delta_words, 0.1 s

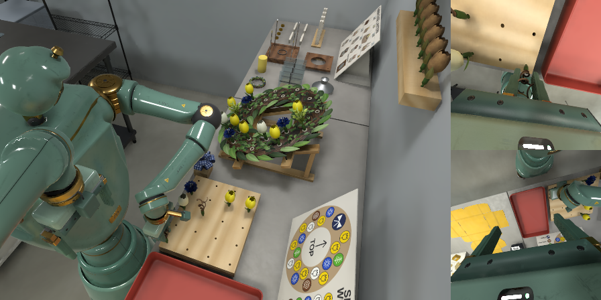R -272 539 286, 0 100 0, 35 0 94, 110. L -206 907 449, 0 100 1, -34 1 -94, 24. Base. Camera 971, -1 75 67, 100 1 0

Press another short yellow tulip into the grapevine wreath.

R right 0 L left 1 up 2 near 2 tipnear 1 close 3 B500500500
